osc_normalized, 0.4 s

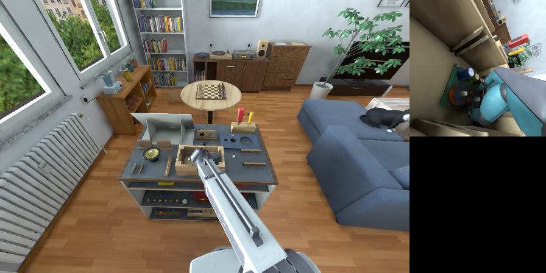R 635 124 54, -14 -33 -93, 92 -38 0, 17, tips 16 19 122, 16 70 123, 7 33 70, -8 28 65, -17 31 56. Base. Camera 36 174 879, 73 2 -69, 2 -100 0

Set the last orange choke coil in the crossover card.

[-0.004, 0.000, 0.006, 0.000, 0.000, 0.000, 0.39, -0.001, -0.052, -0.001, 0.000, 0.070, 0.001, 0.000, 0.012, 0.033, 0.000, 0.006, 0.045, -0.003, 0.000, 0.010, 0.000, 0.000, 0.000]
